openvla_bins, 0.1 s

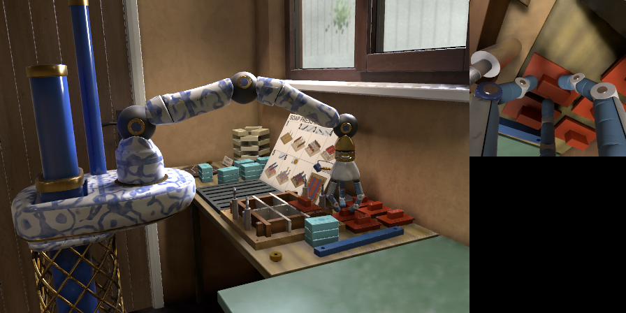R 339 155 1261, 4 98 22, 92 -12 38, 32, tips 0 -24 146, 21 12 146, -21 12 146. Base. Camera 468, -4 -98 -21

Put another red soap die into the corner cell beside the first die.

128 130 129 128 128 128 59 128 128 128 128 128 128 128 128 128 128 128 128
